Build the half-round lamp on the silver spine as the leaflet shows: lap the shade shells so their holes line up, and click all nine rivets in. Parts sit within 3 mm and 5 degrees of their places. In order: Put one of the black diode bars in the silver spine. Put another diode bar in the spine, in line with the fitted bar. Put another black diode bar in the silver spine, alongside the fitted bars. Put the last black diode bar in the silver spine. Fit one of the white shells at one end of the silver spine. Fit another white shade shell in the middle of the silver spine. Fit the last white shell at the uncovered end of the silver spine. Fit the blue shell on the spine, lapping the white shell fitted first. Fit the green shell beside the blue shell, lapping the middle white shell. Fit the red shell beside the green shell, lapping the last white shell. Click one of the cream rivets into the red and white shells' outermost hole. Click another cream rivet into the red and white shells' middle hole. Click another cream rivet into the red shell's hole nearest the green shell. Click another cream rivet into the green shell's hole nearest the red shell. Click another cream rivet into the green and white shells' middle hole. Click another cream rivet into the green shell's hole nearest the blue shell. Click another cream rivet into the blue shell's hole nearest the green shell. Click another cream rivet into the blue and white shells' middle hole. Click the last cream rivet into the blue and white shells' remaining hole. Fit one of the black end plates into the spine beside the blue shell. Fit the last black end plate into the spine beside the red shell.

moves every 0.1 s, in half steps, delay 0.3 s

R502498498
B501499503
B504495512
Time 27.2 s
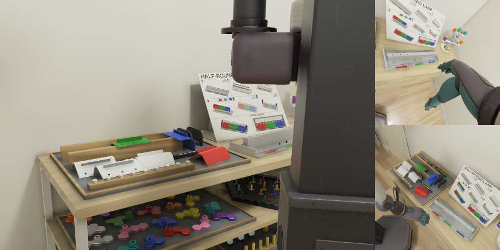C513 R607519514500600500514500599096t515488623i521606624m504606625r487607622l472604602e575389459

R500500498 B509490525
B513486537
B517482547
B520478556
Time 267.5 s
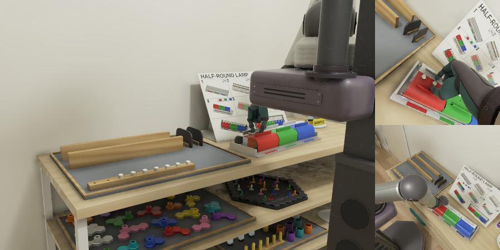C513 R565571557500600500436500577010t515529624i515565626m507543574r490540566l479539559e613437521

R399496415
R394498410e365490514
R394498408502504498500e366496508
R393498406e365500502
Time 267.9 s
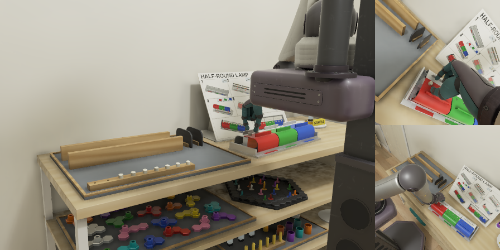C513 R555568548499600499437500578011t516528625i515565626m507543574r490540566l479539559e596432523

R393498406500504500500t499500500e363504492
R391500407500504500500e364508484
R391500407500504500500e366510476
R391500407500504500500e369510467
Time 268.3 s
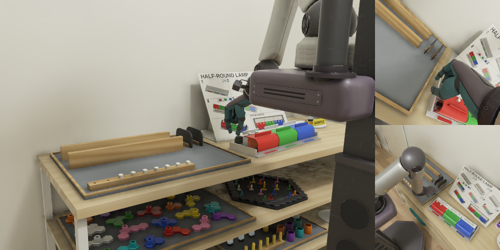C513 R537568534500600500438500579010t516529624i515565626m507543574r490540566l479539559e575431524

R391500407e373510458
R391498407500504500500e380510451
R391498407e388512446
R391498407500504500500e395512440
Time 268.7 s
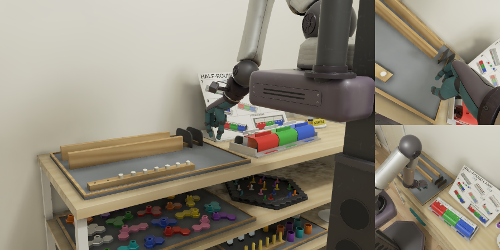C513 R521568522500600500440500580010t515529624i515565626m507543574r490540566l479539559e559433521

R391500405e402514437
R391498407500504500500e410516436
R391498407500504500500
R391498407500504500500
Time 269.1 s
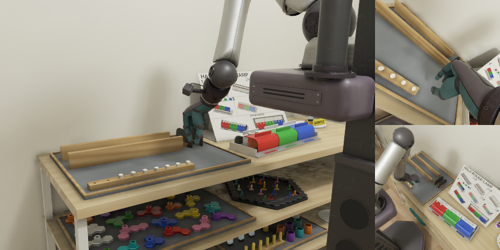C513 R503568507500600500441500581010t515529624i515565626m507543574r490540566l479539559e540434513

R391500407498504500500
R392498408500504500500
R392498408e440534443
R396504410500504500500
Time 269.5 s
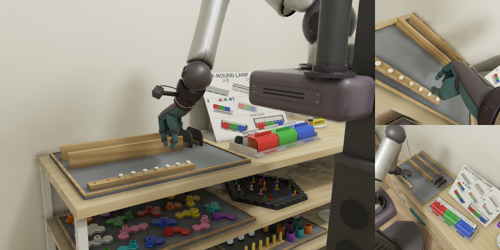C513 R485568492500600500443500582010t515529624i515565626m507543574r490540566l479539559e526437502

R403516415
R421532430
R450548454
R474546476
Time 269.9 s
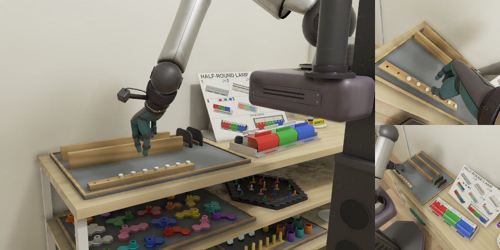C513 R467568478500600500445500583010t515529624i515565626m507543574r490540566l479539559e515442492

R490532491
hold
hold
hold
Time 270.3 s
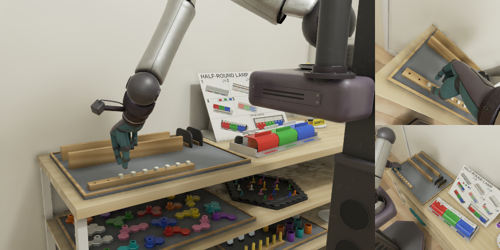C513 R456574469501600500446500584010t515529624i515565626m507543574r490540566l479539559e508451486

hold
hold
hold
R504498499
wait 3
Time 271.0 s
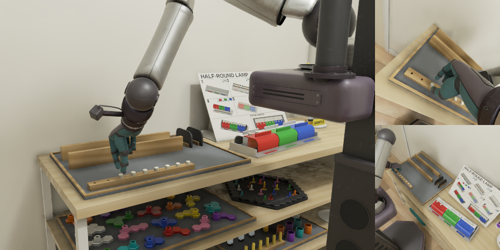C513 R456576469500600500446500584010t515529624i515565626m507543574r490540566l479539559e507453486

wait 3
R502508500
R502518500
R502526500
R502526500
R502518500
hold
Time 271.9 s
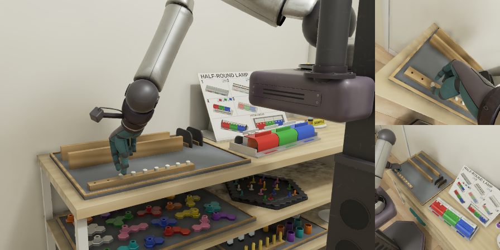C513 R456578469500600500446500584010t515529624i515565626m507543574r490540566l479539559e506454486

hold
hold
hold
Rt500505500i500494500
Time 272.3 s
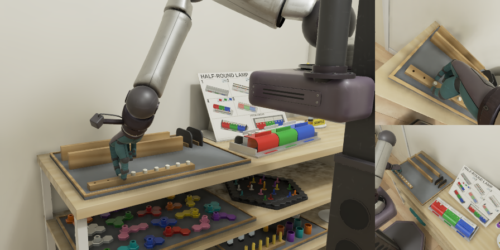C513 R456581469500600500446500584010t515529624i515565626m507543574r490540566l479539559e505457486

hold
Rt500505500i500494500
Rt500504500i501494500
Rt500502500
Rt501504499i501494498
Rt501507497i501492496m500500497r500500497l501500498
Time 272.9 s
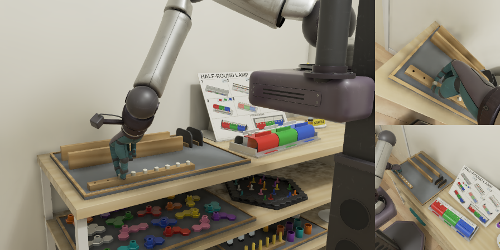C513 R456581469500600500446500584003t515533625i515560626m507543574r490540566l479539559e505457486

Rt501508497i501493497
Rt500509498i501490498m500500497r500500497l501500497
Rm500500497r500500497l501500497
Rm500500497
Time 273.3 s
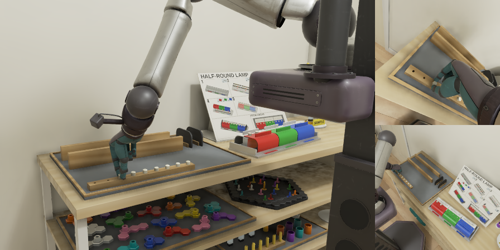C513 R456581469500600500446500584002t515534624i516558626m507543572r490540564l479539558e505457486

Rt501508498i502490497m500500497r500500497l500500498
hold
Rm500500497r500501498l500501498
hold
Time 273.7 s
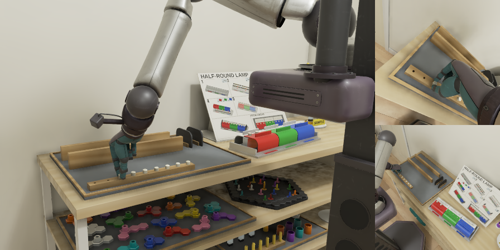C513 R456581469500600500446500584001t515534625i516558627m507543569r490540561l479539555e505457486

R502486500
R502460500m500501499r499501499l500501499
R507426503
R518396509
R539394530
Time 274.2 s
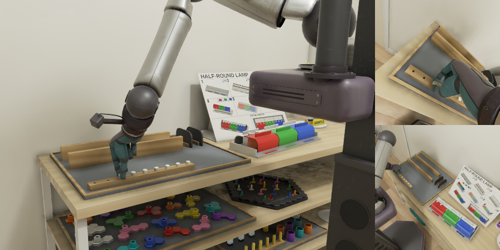C513 R456580469500600500446500584001t515534625i516557627m507544565r490541559l479540553e506455486

R568416554
R594446576500498500500e575428548
R610472587500496500500e574444555
R619488594
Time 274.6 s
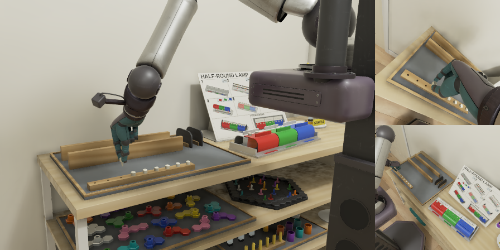C513 R459565471500600500446500584002t515534625i516557626m507544565r490541558l478541552e514441489

R621496593500496500500
R621498593
R621500595500496500500
R623500593e587478561
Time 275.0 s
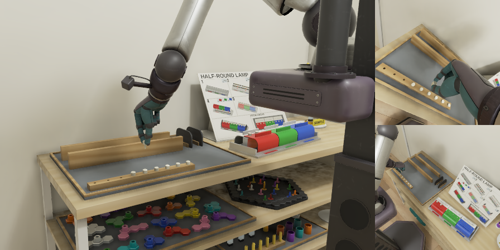C513 R476561485500600500444500583002t515534625i516557626m507544565r490541558l478541552e526432497

R623500595500496498500e595482561
R623500593
R621498593500496500500
R621498593
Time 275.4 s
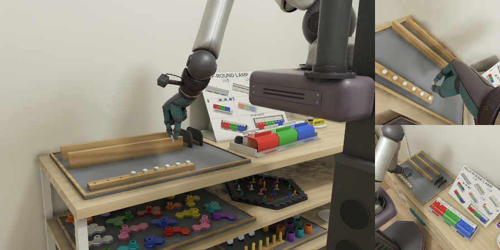C513 R493561499500600500443500582002t515534625i516557626m507544565r490541558l478541552e536429504

R621498593500496500500
R621500595
R621500595500496500500e639494530
R621500593e646498522
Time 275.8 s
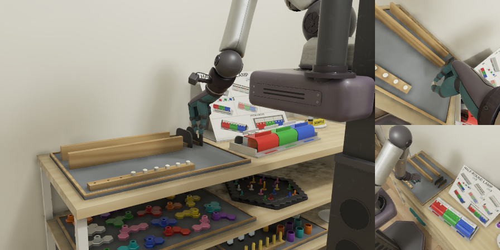C513 R512561514500600500441500581002t515534625i516557626m507544565r490541558l478541552e553426513

R621500595500496500500e648500512
R621498595
R621498595500496500500
R621500593
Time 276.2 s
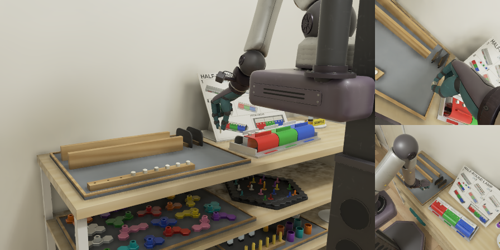C513 R531561530500600500440500580002t515534625i516557626m507544565r490541558l478541552e574425518

R623500593500496500500
R621502593
R619504592502496500500
R600510575
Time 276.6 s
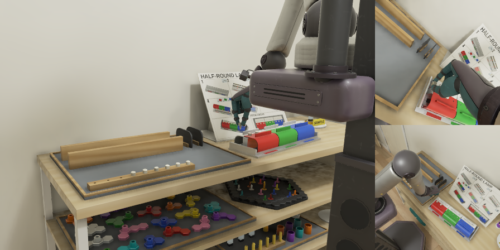C513 R552561547500600499438500578002t515534625i516557626m507544565r490541558l478541552e603427517

R567518548t502508498i501491497r500501499
R536526524
R516530512
R509526507
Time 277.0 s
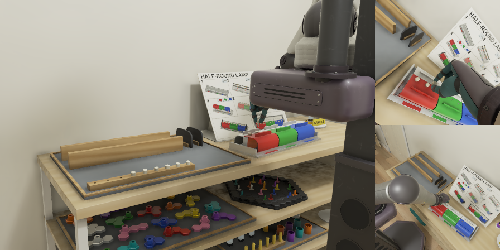C513 R568562560500600500436500577002t515534625i516557626m507544565r490541558l478541552e620433513

hold
hold
hold
hold
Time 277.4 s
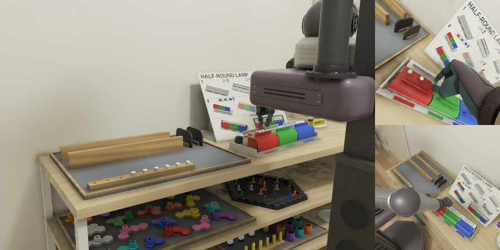C513 R573567563500600500436500577002t516534625i516557626m507544565r490542557l478541552e626439514

hold
hold
R497498496
hold
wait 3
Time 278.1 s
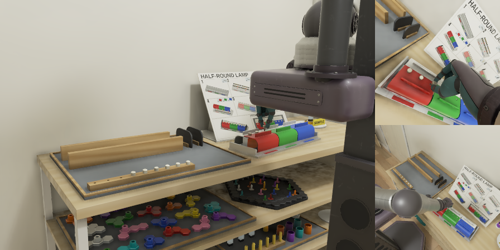C513 R573567564500600500436500577002t516534625i516557626m507544565r490542557l478541552e626439515

Rt499509497
hold
hold
R498502502488500498500
R497504505477500496500
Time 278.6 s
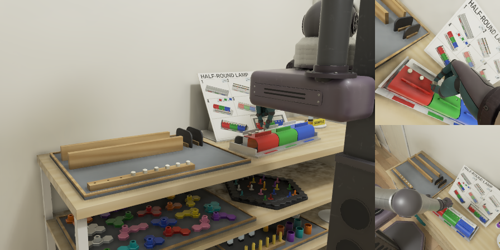C513 R573567563500600500436500577002t516534625i516557626m507544565r490542557l478541552e626439515

R497504509471500495500
R497504507471500497500
R499506504479500497500
R500510502
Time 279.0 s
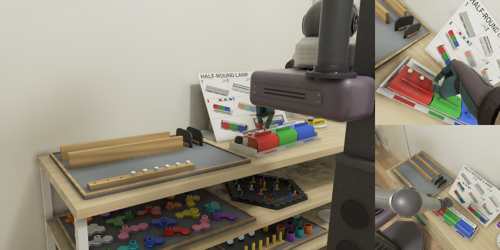C513 R573568564501600493436506577002t515534625i516557626m507544565r490542557l478541552e625440516

R500516500
R500518498
R501516496
hold
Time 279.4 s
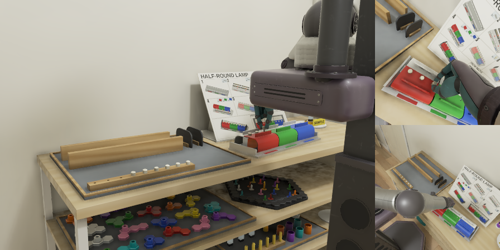C513 R573569564503598482436516576002t515534624i516557626m507544565r490542557l478541552e626442517

hold
hold
hold
R501498496t502507498
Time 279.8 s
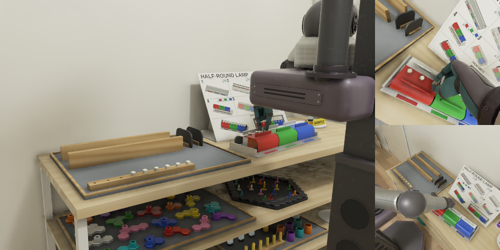C513 R573570565503598482436516576001t515535624i516558626m507544565r490542557l478541552e625443518

R501488496
R501480496
R499476496
R499480496
